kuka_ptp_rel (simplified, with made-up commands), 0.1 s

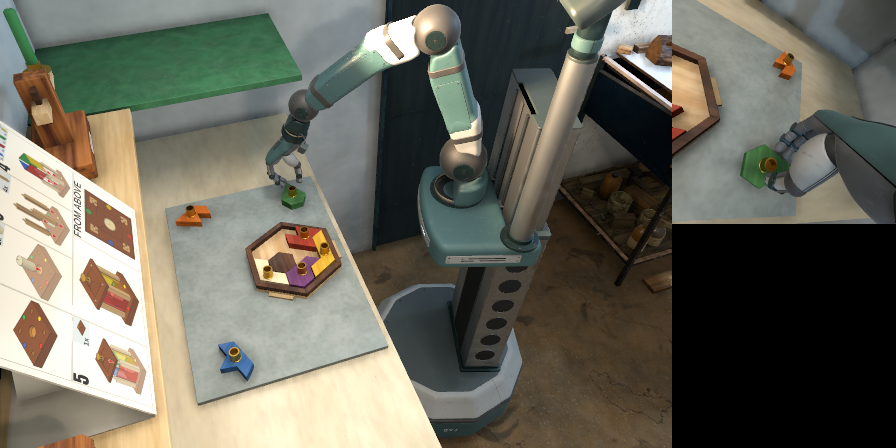R joints 10 12 120 28 0, 498 -61 87, -29 5 -96, 94 -16 -29, 31, tips 15 24 124, 23 70 125, 6 69 125. Torso joints 572. Base. Camera 377 1042 1058, 0 -69 -72, -100 1 -1

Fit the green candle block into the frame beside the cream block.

PTP_REL {A1 0.13, A2 0.65, A3 0.67, A4 -1.32, A5 0.36}
GRIP(31.3)
